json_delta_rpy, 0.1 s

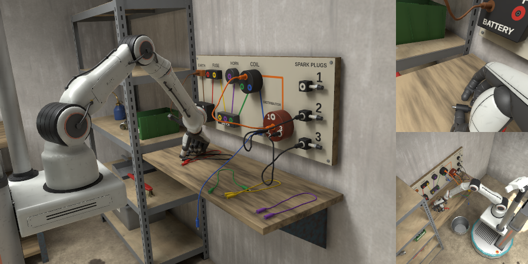R 660 392 759, -23 35 -91, 83 56 0, 12, tips 24 42 155, 24 91 157, 9 61 105, -14 57 94, -31 56 84. Base. Camera -118 -1049 1315, 49 83 -26, 85 -52 -7

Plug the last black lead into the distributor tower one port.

{}
